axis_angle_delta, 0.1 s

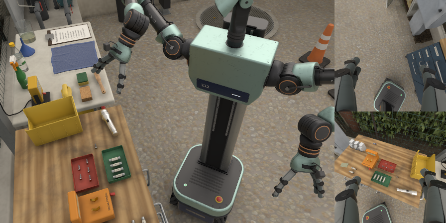R 388 -379 1273, 60 -27 -76, -36 -93 4, 126, tips 0 -75 146, 12 74 147, -12 74 147. L 433 369 1094, 41 15 -90, 49 -87 8, 126, tips 0 75 145, 12 -74 147, -12 -74 147. Camera 999 166 1948, -61 -30 -74, -43 90 -1

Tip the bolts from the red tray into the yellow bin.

right position: 2.6 -0.7 -0.9; rotation: 0.12 0.37 0.92 5.5; gripper: 12.2; thumb: 0.0 0.5 0.0; index: 0.0 -0.5 0.0; middle: 0.0 -0.5 0.0
left position: -0.1 0.1 0.0; rotation: -0.22 -0.97 -0.11 0.1
